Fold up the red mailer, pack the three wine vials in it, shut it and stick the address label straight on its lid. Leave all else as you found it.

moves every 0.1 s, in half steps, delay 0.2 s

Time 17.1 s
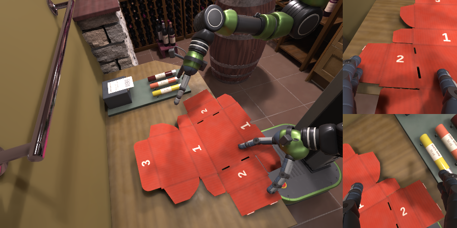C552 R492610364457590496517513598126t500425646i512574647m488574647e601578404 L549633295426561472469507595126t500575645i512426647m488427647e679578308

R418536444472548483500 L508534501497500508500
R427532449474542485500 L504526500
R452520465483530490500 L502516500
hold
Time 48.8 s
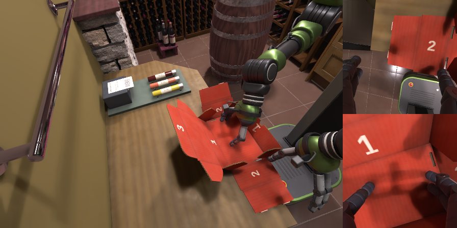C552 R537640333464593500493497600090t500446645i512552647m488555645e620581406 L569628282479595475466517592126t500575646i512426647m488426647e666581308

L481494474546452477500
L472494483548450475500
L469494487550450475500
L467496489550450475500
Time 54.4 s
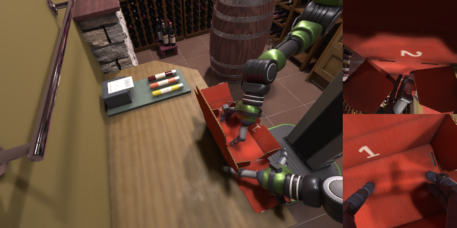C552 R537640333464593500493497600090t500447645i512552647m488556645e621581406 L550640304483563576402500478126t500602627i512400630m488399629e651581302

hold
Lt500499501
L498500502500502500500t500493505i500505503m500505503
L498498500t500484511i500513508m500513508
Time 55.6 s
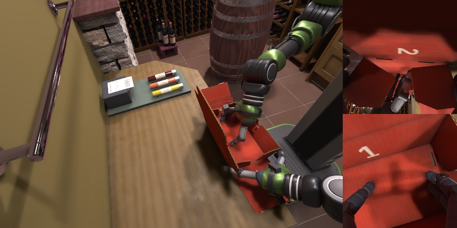C552 R537640333464593500493497600090t500447645i512552647m488556645e621581406 L549639304483563576403500477126t500595632i512413638m488410636e651581302

L491496495m500503502
L494496497t500498501i500502502m500505503
Lt500497502m500503502
Li500502501
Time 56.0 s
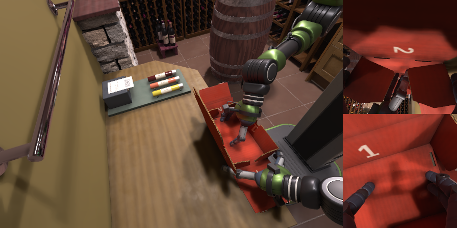C552 R537640333464593500493497600090t500447645i512552647m488556645e621581406 L548639303483563576403500478126t500593634i512413638m488411637e649581301

hold
Li500501501m500503502
hold
R503518506m500497502
R503506506t500499500i500501500 Lt500498501i500501500m500503502
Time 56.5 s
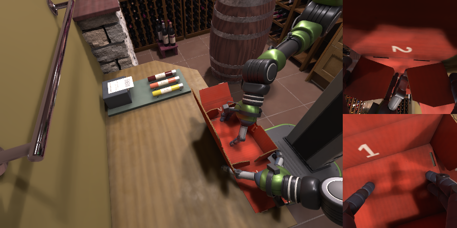C552 R537640333464593500493497600090t500447645i512552647m488556645e621581406 L548639303483563576403500478126t500591635i512415640m488412637e649581301

R503492506t500498500i500502500m500499502 Li500501500
R503478506t500498500i500503500m500500501 Lm500504502
R503458506t500498500
R509426505
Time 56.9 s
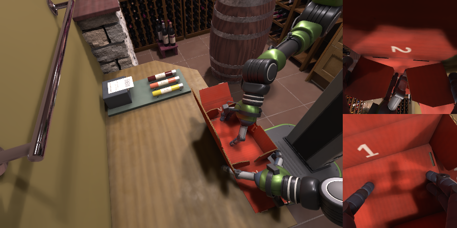C552 R537639333465594501493496600091t500446645i512553647m488555647e621581406 L547639302483563576403500478126t500590636i512417640m488412638e649581301

R517398508 Lm500502501
R518382522498496502500 Lt500499501
R514384541498494504500
R503408572497486508500 Lm500501501
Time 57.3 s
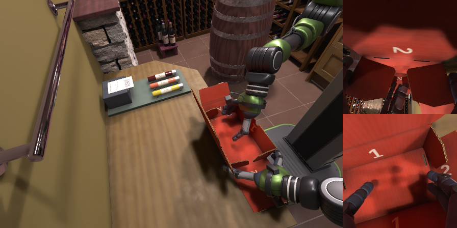C552 R538628334465594501493497600093t500444646i512554647m488555647e622581407 L547639303483563576403500478126t500590636i512417640m488414639e649581301

R492438601495480513500
R484462622493476515500
R479474631493476515500 Li500501501
R475484633491478513500 Lm500503502
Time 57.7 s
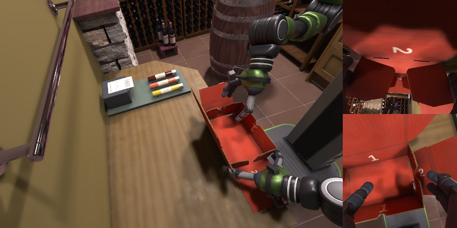C552 R538614345461592496485498599093t500444645i512554647m488555647e626581411 L547639302483563576403500478126t500590636i512417640m488413639e649581301

R471492634491480509500
R467500634490484505500 Lt500498501
R463506632490490501500
R461510633488492499500 Li500501500
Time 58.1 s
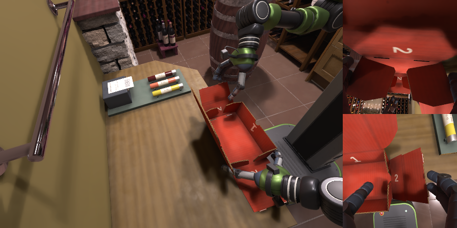C552 R534612366456589486473502596093t500444645i512554647m488555647e635581413 L547639303483563576403500478126t500590636i512417641m488414639e649581301

R464512626490494497500
R475508593492496499500
R485504554
hold
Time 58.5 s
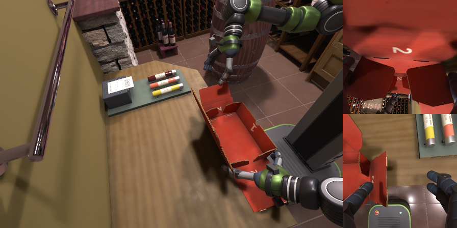C552 R528613386458588478469508595093t500444645i512554647m488555647e632581410 L547639303483563576403500478126t500589636i512418641m488414639e649581301

hold
hold
hold
R499512510494496497500t500504500i500497500m500496500
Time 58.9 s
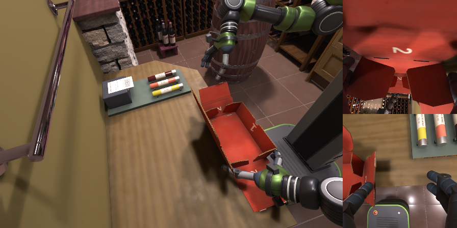C552 R527614390458588477468509594093t500444645i512554647m488555647e630581410 L547639303483563576403500478126t500589636i512418641m488414639e649581301

R496526519487494495500t500512500i500489500m500488500
R494536523481490496500t500512500
R492540523481490496500t500512500i500489500m500488500
R496538517484488498500t500512500i500489500m500488500
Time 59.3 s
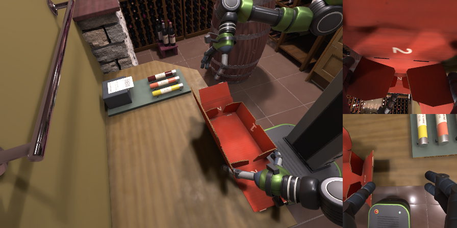C552 R526616392460587473467513593080t500451646i512548647m488548647e628581410 L547639303483563576403500478126t500589636i512418641m488414639e649581301

R497534508490486499500t500512500i500488500m500488500
R500532498494484501500t500503500i500498500m500498500
R499528492498484502500t500514497i500489498m500489498
R501526488500484504500t500503499i500498499m500498499
